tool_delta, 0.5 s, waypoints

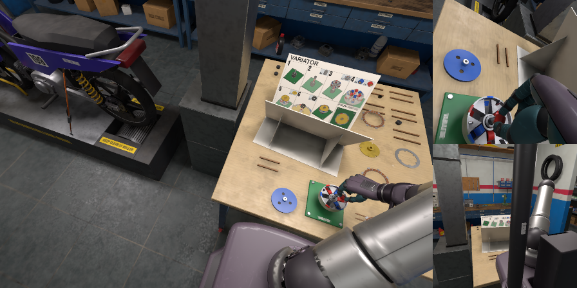R 470 759 247, 2 100 2, -69 0 72, 2, tips 15 34 125, 16 59 126, 7 43 69, -10 41 61, -21 40 55. Base. Camera 907, 0 85 53, 100 0 0

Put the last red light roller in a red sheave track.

R516513510500503498498t500507499i502494498m500500501r500500500l501500501 B500500500
